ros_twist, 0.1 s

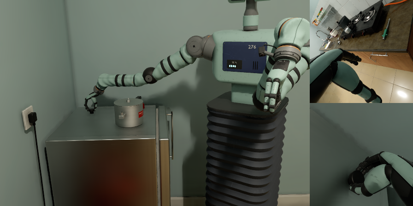R 209 -859 876, 0 0 -100, 32 -95 0, 27, tips 13 19 104, 21 59 105, 6 60 105. L 529 224 1144, 0 0 -100, -100 0 0, 81, tips 13 10 103, 18 -89 104, 3 -90 105. Base. Camera 1266 374 1349, -78 -56 -27, -58 82 -3

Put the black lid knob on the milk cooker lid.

right_twist: {linear: {x: 0.001, y: 0.049, z: 0.060}, angular: {x: 0.00, y: 0.00, z: 0.35}}
right_gripper: {position: 0.012}
right_thumb: {thumb_x: 0.000, thumb_y: 0.000, thumb_z: 0.000}
right_index: {index_x: 0.000, index_y: 0.000, index_z: 0.000}
right_middle: {middle_x: 0.000, middle_y: 0.000, middle_z: 0.000}
left_twist: {linear: {x: 0.000, y: 0.000, z: 0.000}, angular: {x: 0.00, y: 0.00, z: 0.00}}
left_gripper: {position: 0.081}
left_thumb: {thumb_x: 0.000, thumb_y: 0.000, thumb_z: 0.000}
left_index: {index_x: 0.000, index_y: 0.000, index_z: 0.000}
left_middle: {middle_x: 0.000, middle_y: 0.000, middle_z: 0.000}
cmd_vel: {linear: {x: 0.000, y: 0.000}, angular: {z: 0.00}}
